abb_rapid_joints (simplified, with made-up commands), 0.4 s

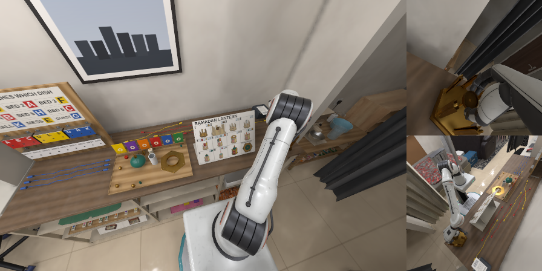R joints 43 45 78 -67 58 74, 497 -587 900, -9 -4 -99, -22 -97 6, 51, tips 22 29 176, 33 102 177, 9 101 178, -15 61 79, -31 60 72. Torso joints 531. Base. Head -15 48. Camera 18 134 1597, 65 -17 -74, -26 -97 0
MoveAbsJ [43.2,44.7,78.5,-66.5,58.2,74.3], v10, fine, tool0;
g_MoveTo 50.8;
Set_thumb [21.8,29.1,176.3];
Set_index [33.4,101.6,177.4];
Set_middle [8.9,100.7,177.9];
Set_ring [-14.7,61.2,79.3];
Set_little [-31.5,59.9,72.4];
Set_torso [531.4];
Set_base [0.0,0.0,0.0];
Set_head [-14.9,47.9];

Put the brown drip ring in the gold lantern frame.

MoveAbsJ [43.2,48.2,79.2,-68.7,54.9,80.1], v150, fine, tool0;
g_MoveTo 35.8;
Set_thumb [22.5,39.1,174.6];
Set_index [32.7,96.5,176.9];
Set_middle [8.9,96.7,176.9];
Set_ring [-15.1,61.7,78.9];
Set_little [-30.8,59.8,72.5];
Set_head [-15.0,47.9];
